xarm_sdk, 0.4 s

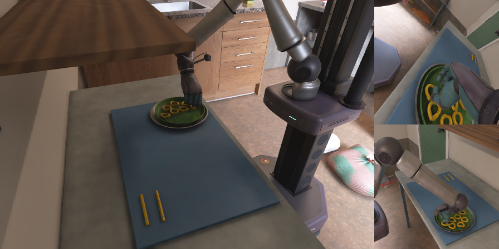R 421 -191 37, 0 0 -100, 12 99 0, 4, tips 17 33 106, 18 61 108, 7 43 73, -10 41 65, -22 39 59. Base. Camera 842 590 586, -36 -73 -59, -90 44 -1
arm.set_servo_cartesian([421.0, -190.7, 36.6, 180.0, 0.2, 172.9])
arm.set_gripper_position(39)
arm.move_thumb(17.4, 32.8, 106.4)
arm.move_index(18.1, 61.3, 107.7)
arm.move_middle(6.7, 43.2, 73.2)
arm.move_ring(-9.8, 40.9, 65.1)
arm.move_little(-21.7, 39.0, 59.1)
base.move(0.0, 0.0, 0.0)

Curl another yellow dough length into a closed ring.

arm.set_servo_cartesian([420.8, -190.8, 67.4, 180.0, 0.2, 172.8])
arm.set_gripper_position(46)
arm.move_thumb(17.6, 32.6, 106.7)
arm.move_index(18.1, 61.4, 107.9)
arm.move_middle(6.7, 43.2, 73.7)
arm.move_ring(-9.8, 39.9, 65.7)
arm.move_little(-21.4, 39.5, 58.7)
base.move(0.0, 0.2, 0.0)
